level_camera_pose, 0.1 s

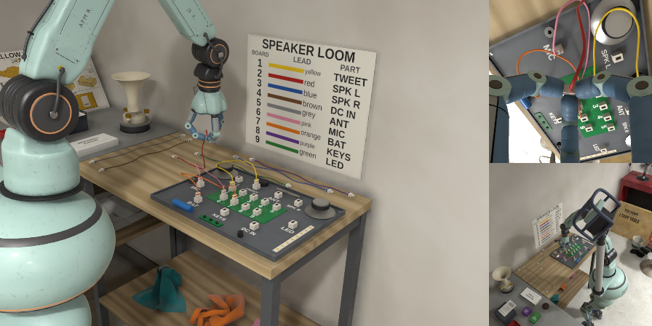R -92 456 1229, -4 100 8, 100 4 -7, 7, tips 0 -14 132, 10 6 132, -8 4 130. Base. Camera 603, 1 39 92, 100 -2 0
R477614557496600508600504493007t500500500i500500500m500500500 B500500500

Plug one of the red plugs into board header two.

R487616553491599511598507519000t500504498i495494496m500499500
